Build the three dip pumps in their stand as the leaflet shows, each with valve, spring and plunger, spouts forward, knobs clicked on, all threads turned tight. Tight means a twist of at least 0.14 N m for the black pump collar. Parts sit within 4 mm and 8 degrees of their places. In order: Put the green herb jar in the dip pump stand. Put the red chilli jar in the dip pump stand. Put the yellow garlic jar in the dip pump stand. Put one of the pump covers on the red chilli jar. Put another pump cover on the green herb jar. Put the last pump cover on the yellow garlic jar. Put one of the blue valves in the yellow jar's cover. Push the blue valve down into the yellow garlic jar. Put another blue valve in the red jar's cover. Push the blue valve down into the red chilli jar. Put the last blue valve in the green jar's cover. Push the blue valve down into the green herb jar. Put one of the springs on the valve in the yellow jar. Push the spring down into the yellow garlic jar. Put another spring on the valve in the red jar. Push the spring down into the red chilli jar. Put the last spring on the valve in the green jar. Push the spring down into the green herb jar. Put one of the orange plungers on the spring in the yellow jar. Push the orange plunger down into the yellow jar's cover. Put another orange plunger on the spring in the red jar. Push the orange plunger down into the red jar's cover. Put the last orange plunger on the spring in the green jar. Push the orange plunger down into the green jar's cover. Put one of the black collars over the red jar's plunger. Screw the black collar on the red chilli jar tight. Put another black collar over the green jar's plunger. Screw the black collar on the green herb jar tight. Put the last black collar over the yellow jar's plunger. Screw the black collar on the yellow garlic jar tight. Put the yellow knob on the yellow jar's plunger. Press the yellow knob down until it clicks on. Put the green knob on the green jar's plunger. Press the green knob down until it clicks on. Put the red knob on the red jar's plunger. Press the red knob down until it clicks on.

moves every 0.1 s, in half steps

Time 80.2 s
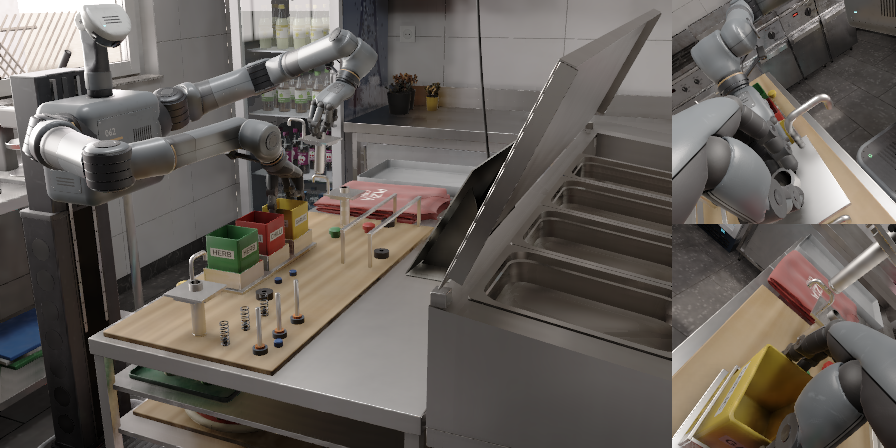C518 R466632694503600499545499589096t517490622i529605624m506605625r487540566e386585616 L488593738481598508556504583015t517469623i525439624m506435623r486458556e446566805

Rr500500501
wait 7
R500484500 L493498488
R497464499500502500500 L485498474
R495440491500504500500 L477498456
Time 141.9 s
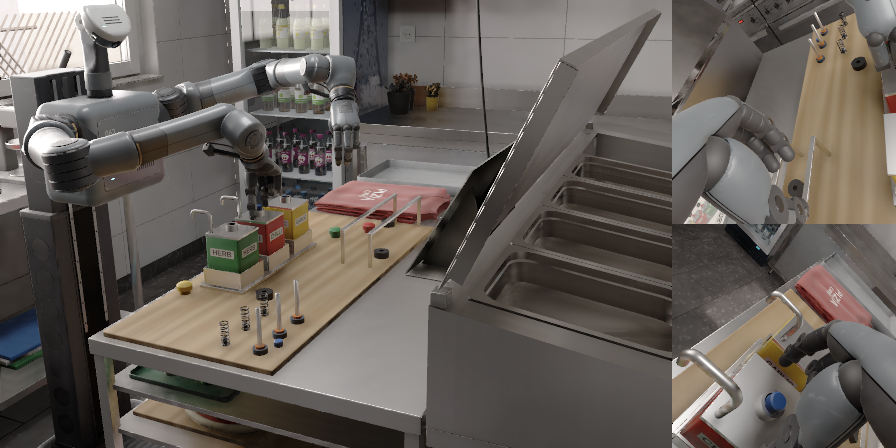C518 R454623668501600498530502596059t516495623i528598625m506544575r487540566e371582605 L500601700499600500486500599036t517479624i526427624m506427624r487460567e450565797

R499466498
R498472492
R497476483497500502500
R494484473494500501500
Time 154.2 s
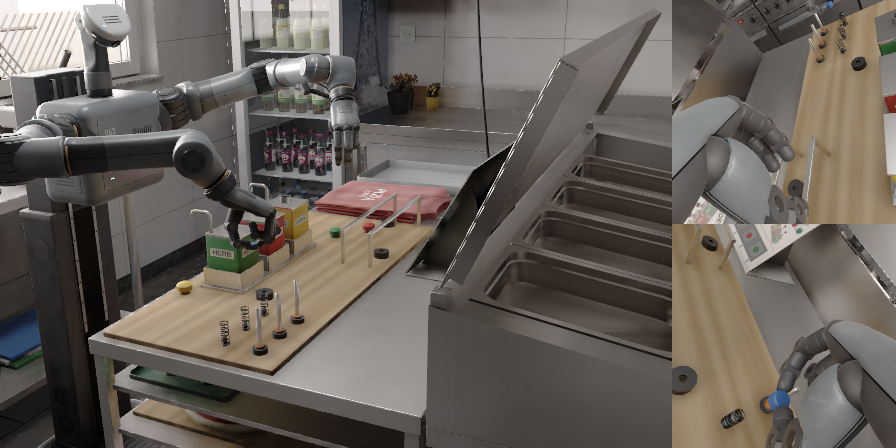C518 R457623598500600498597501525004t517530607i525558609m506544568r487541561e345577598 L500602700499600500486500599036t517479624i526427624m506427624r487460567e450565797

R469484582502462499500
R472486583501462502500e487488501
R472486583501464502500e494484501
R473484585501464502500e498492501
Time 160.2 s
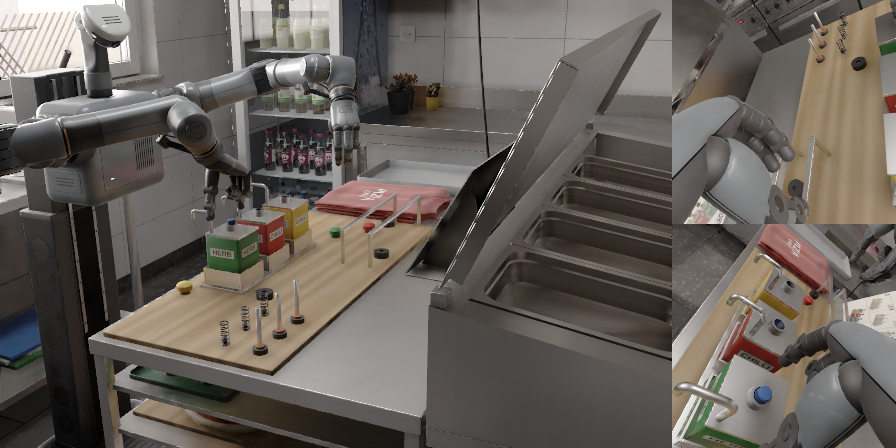C518 R439615637499600495561505579059t517495623i528598625m506544574r487540566e341573598 L500602700499600500486500599036t517479624i526427624m506427624r487460567e450565797

R483498471493500508500
R484500472492500507500
R484500477494500506500
R490498487
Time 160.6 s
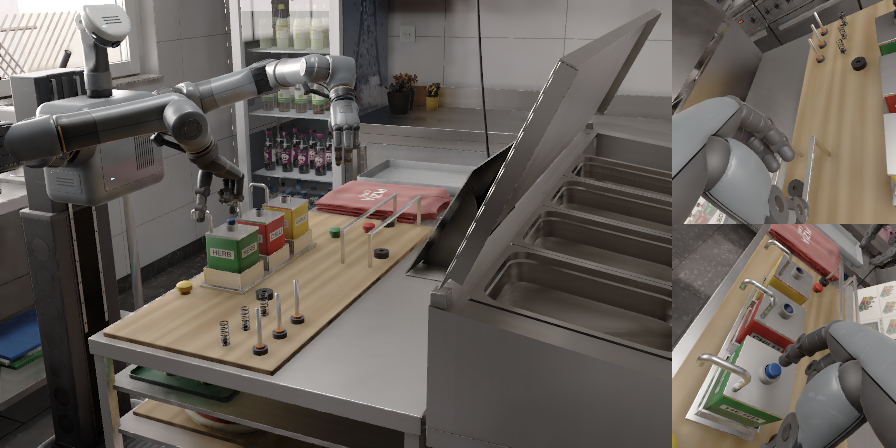C518 R435615631494599491560511579059t517495623i528598625m506544574r487540566e339572598 L500602700499600500486500599036t517479624i526427624m506427624r487460567e450565797

hold
R500500500
hold
R500502500
R500506500
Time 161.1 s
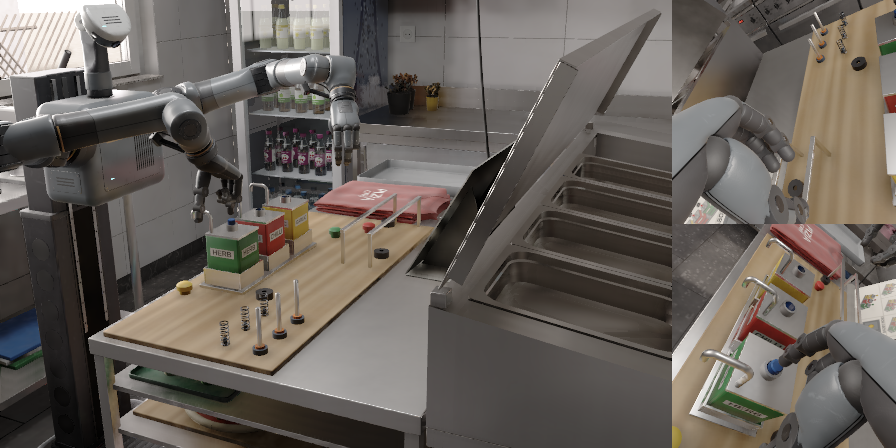C518 R435615630493599490560512579059t517495623i528598625m506544574r487540566e339571598 L500602700499600500486500599036t517479624i526427624m506427624r487460567e450565797

R499512498
R499516498
R499516498
R499516498
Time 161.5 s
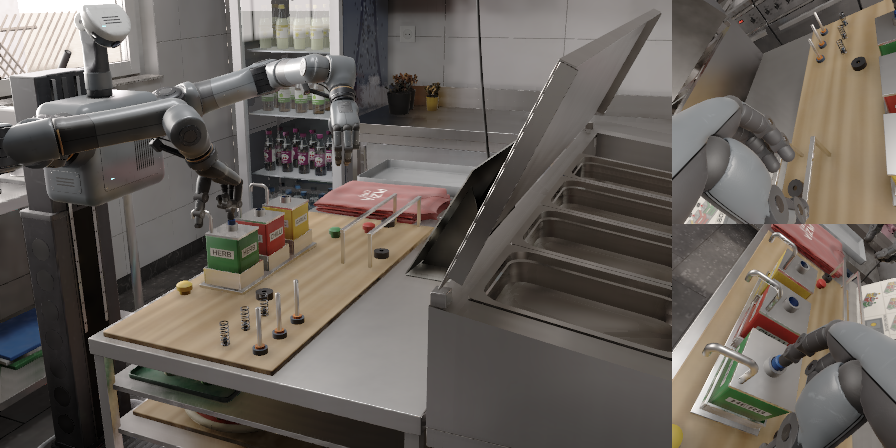C518 R434618630493599491560511579060t517495623i528599625m506544574r487540566e338572598 L500601700499600500486500599036t517479624i526427624m506427624r487460567e450565797

R498518497498500501500i500499500
R497522495
R497526495
R497524495i499495501
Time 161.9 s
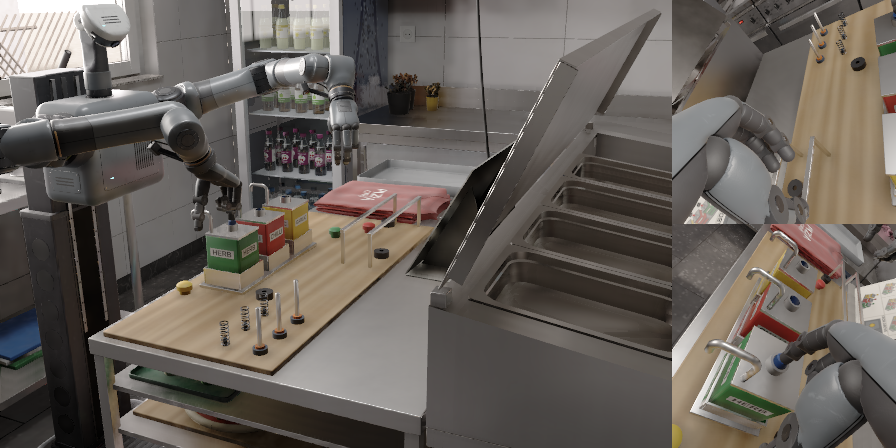C518 R434619630495600492560510579061t517495623i529602624m506544574r487540566e338573598 L500601700500600500486500599036t517479624i526427624m506427624r487460567e450565797

Ri499494501
Ri499493501
Ri499492502
Ri499491502
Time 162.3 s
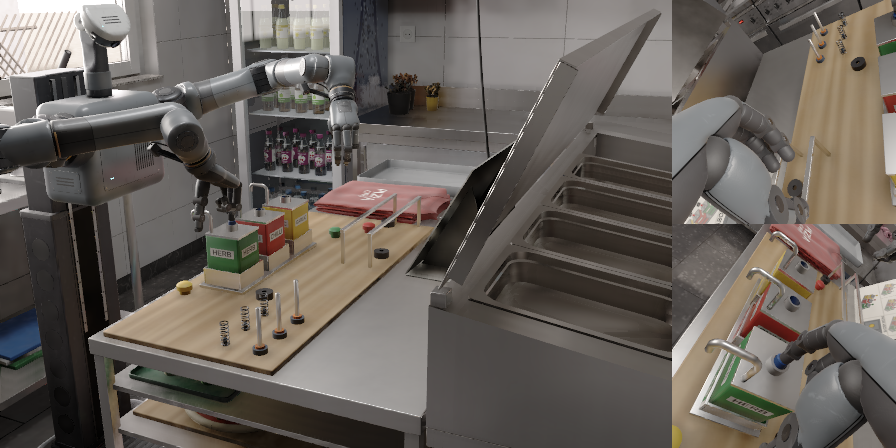C518 R434619630495600492560509579061t517495623i529601624m506544574r487540566e337573598 L500601700499600500486500599036t517479624i526427624m506427624r487460567e450565797

R496522493i499490502
R495526491i499490502
R495528491i499489502
R495528491i499488502
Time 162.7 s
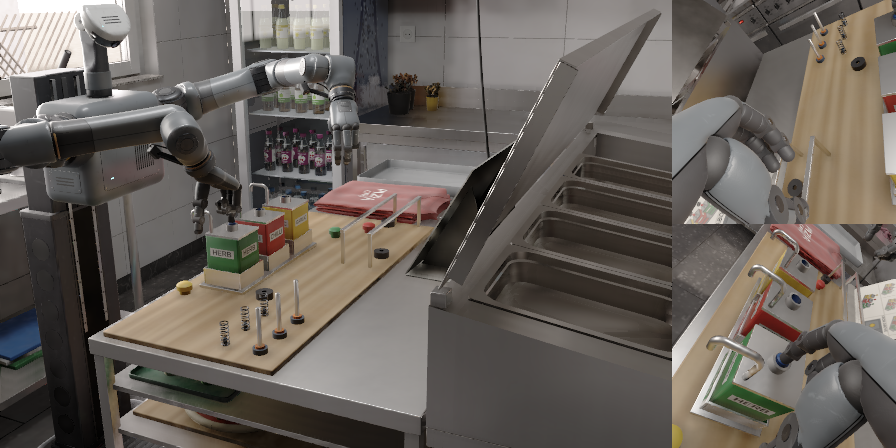C518 R434621629495600493560509579061t517495623i529601624m506544574r487540566e337573598 L500601700500600500486500599036t517479624i526427624m506427624r487460567e450565797

Ri499487503
hold
R495520491i498486503
Ri498485502
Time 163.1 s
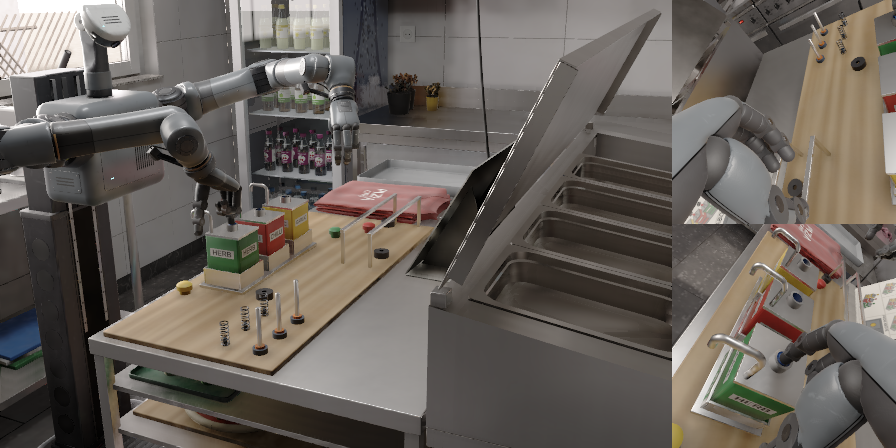C518 R434621629495600492560509579061t517495623i529601624m506544574r487540566e337573598 L500601700499600500486500599036t517479624i526427624m506427624r487460567e450565797

hold
Ri498484502
R496524493i498484502
R496528493i498483502
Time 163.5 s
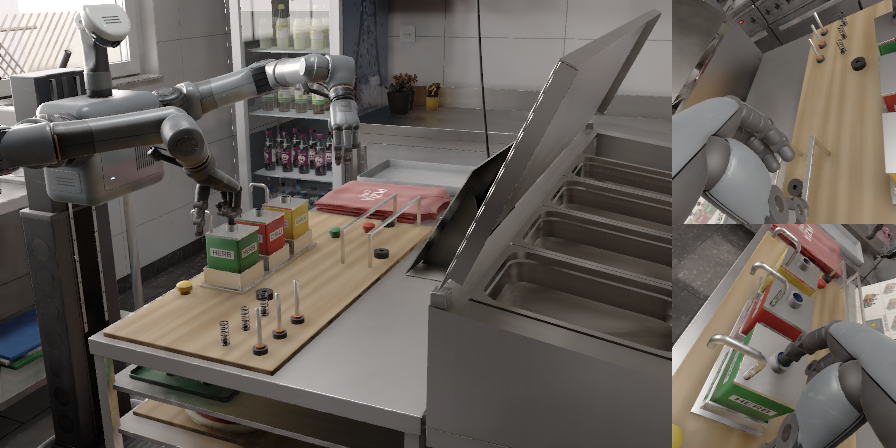C518 R434622630495600493560509579060t517495623i528600624m506544574r487540566e337574598 L500601700499600500486500599036t517479624i526427624m506427624r487460567e450565797

R496530493
R496532493i498484502
R496532493
R496532493
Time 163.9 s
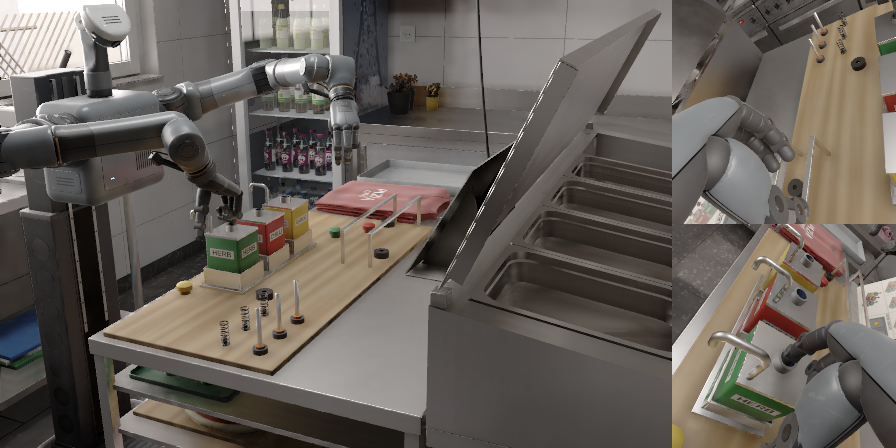C518 R434624630495600492560509579059t517495623i528597625m506544574r487540566e337574598 L500601700499600500486500599036t517479624i526427624m506427624r487460567e450565797

R496532493i498485502
R498530492
R498526492
hold
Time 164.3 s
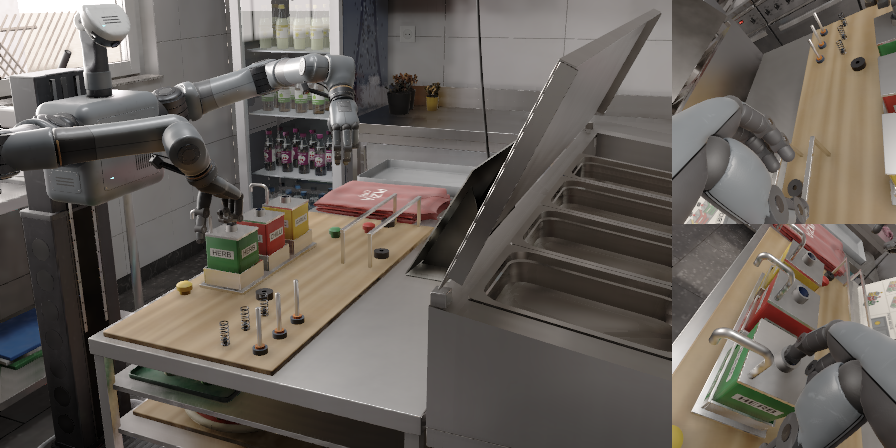C518 R435626630495600493560509579059t517495623i528596625m506544574r487540566e338575598 L500601700500600500486500599036t517479624i526427624m506427624r487460567e450565797

hold
R497512495i499487502
R499498498
R500484500i499488502e505486501
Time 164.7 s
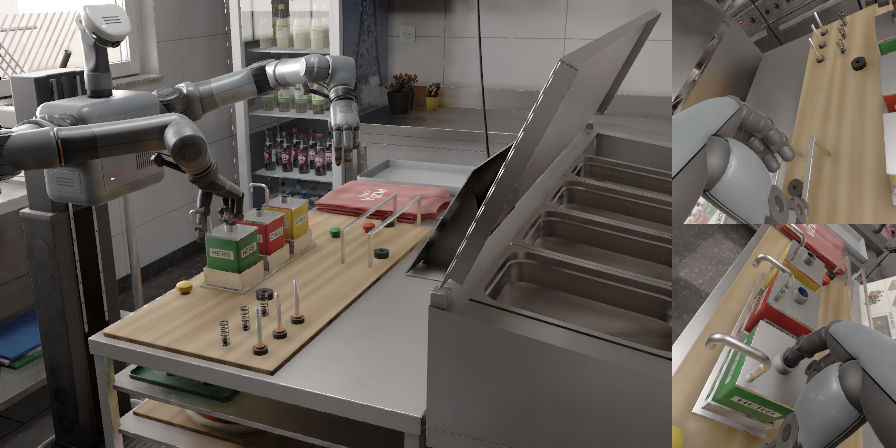C518 R435625630494599492560510579056t517494623i528590626m506544574r487540566e338575598 L500602700499600500486500599036t517479624i526427624m506427624r487460567e450565797

R499470498i499492501
R498464501i500497500
R499468503i500501500
R498482501i500503500
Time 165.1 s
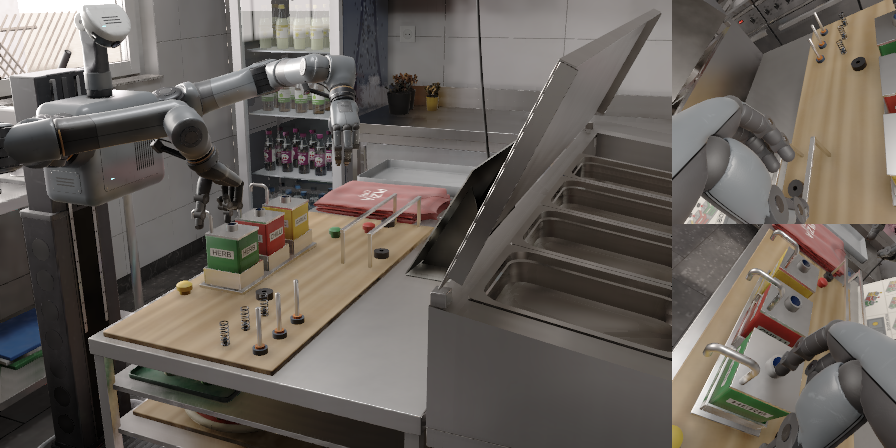C518 R435618630493599490560512579054t517494623i527587627m506544574r487540566e339572598 L500601700499600500486500599036t517479624i526427624m506427624r487460567e450565797

Ri501509498
Ri501509498
Ri501508498
hold
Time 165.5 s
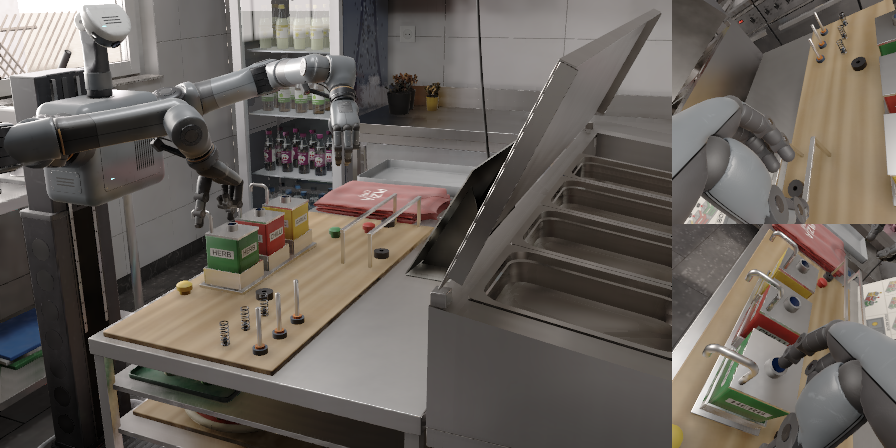C518 R435618630493599490560513579059t517494623i528596625m506544574r487540566e339572598 L500602700499600500486500599036t517479624i526427624m506427624r487460567e450565797

Ri500503500
Rt500497500i500504500
Rt500495499i500506499
Rt501494499i501506499
Rt500495499
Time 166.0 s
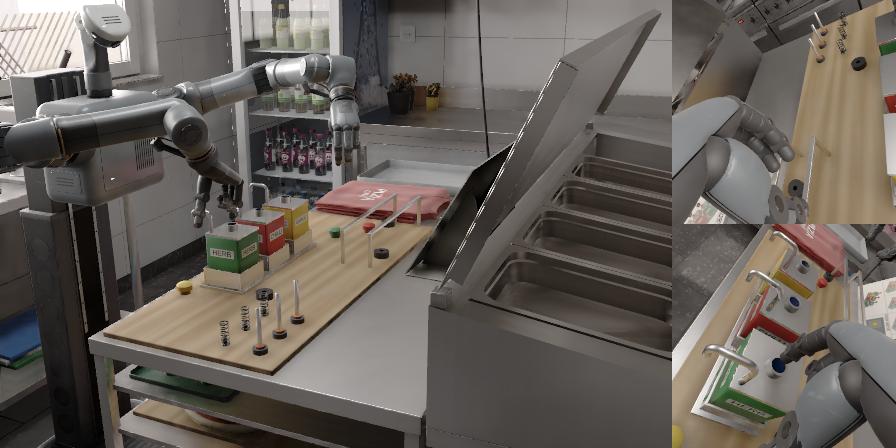C518 R435618630493599490560513579067t517490623i529603624m506544574r487540566e339572598 L500602700499600500486500599036t517479624i526427624m506427624r487460567e450565797

hold
hold
hold
hold
hold
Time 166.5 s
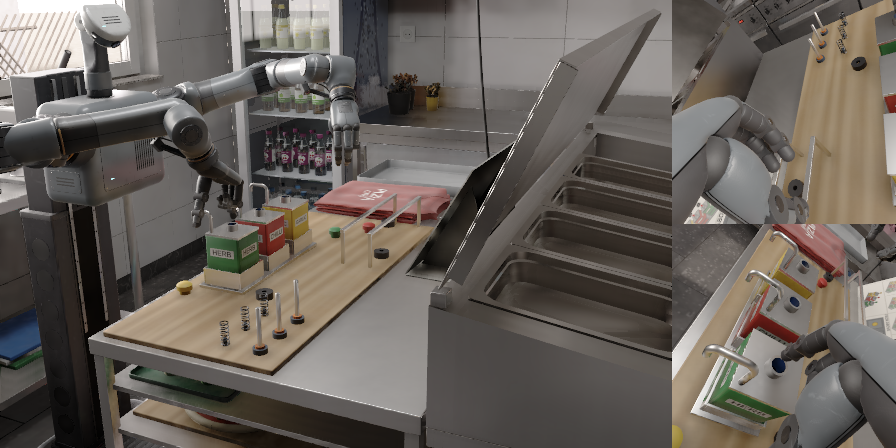C518 R435618630493599490560513579071t517487622i529605624m506544574r487540566e339572598 L500602700499600500486500599036t517479624i526427624m506427624r487460567e450565797

R513500486502502499500t500511502i499497501
R526502469503504498500t500516502i499491501
R539506448505506497500t500518501i499489501
R551510432504508495500t500513500i499489500
